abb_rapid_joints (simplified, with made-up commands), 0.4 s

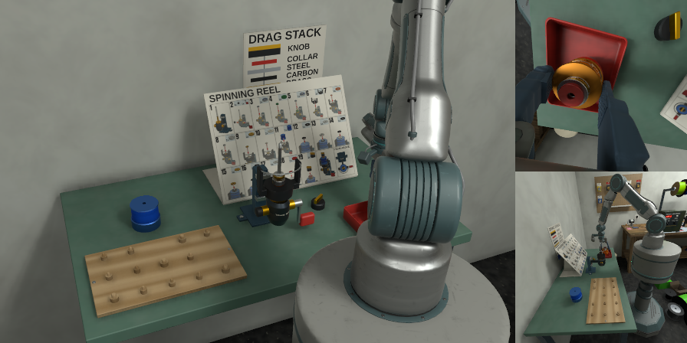R joints 11 42 115 -1 22 61, 509 -97 72, 1 -1 -100, 95 31 0, 71. Torso joints 253. Base. Camera -631 266 836, 85 -4 -52, -3 -100 2
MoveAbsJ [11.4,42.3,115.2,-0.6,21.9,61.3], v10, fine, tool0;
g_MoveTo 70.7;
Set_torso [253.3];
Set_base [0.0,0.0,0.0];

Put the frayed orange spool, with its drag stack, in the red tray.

MoveAbsJ [11.3,44.0,114.9,-0.5,20.5,61.3], v40, fine, tool0;
g_MoveTo 58.9;
Set_base [-0.2,0.0,0.0];
